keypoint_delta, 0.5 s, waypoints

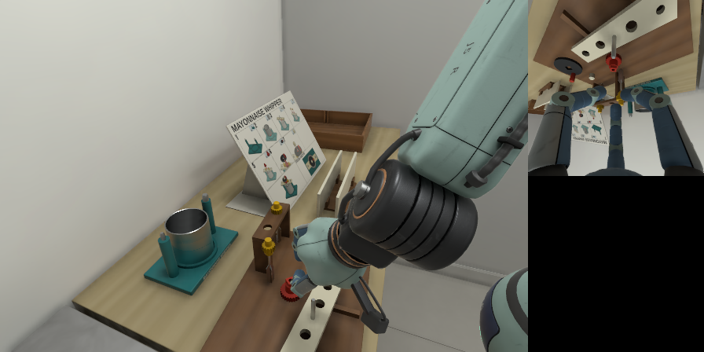R 48 352 337, -26 80 54, -96 -29 -5, 22, tips 0 -25 146, 14 8 145, -15 8 145. Base. Camera 498, -3 48 88, 100 6 0

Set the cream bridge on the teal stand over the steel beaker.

R514536488504501500496499500t500504501i505502502m496502502 B500500500
